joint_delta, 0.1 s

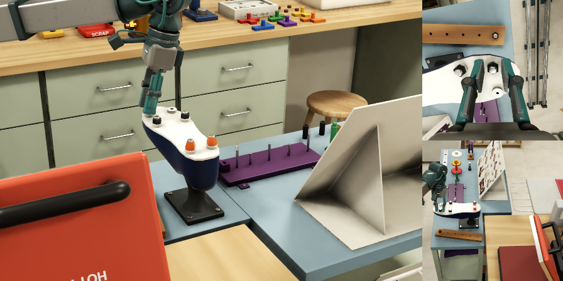R joints 39 101 193 193 -8 -113 147, 642 -510 174, -24 4 -97, 14 99 0, 26. Torso joints 648. Base. Camera 215 -1620 667, 41 80 -44, 89 -46 1

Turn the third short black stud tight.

R491502493493470533310500 B500500500
